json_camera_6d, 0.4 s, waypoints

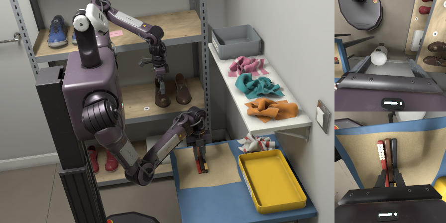R 147 202 1762, 11 89 45, 99 -14 3, 24. L -29 -131 1998, 9 82 57, -12 -56 82, 110. Base. Camera 1207, -9 -82 -57
{"right": {"position": [0.147, 0.202, 1.762], "rotation": [-0.092, -0.439, 0.894, 0.990, -0.139, 0.033], "gripper": 0.024}, "left": {"position": [-0.029, -0.131, 1.998], "rotation": [-0.989, 0.138, -0.046, -0.117, -0.557, 0.822], "gripper": 0.110}, "base": [0.000, 0.000, 0.000]}

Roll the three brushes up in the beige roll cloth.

{"right": {"position": [0.143, 0.194, 1.755], "rotation": [-0.084, -0.447, 0.891, 0.991, -0.133, 0.027], "gripper": 0.027}, "left": {"position": [-0.029, -0.131, 1.998], "rotation": [-0.989, 0.138, -0.046, -0.117, -0.556, 0.823], "gripper": 0.110}, "base": [0.000, 0.000, 0.000]}
